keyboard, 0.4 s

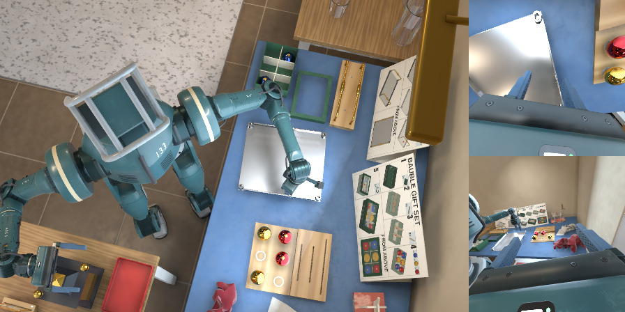R -463 1395 122, 100 7 -5, -4 -6 -100, 110. L 211 1685 450, 1 100 0, -60 1 -80, 60. Base. Camera 1802, 0 95 32, 100 0 0

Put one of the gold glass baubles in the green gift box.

L> a48 s85 e12
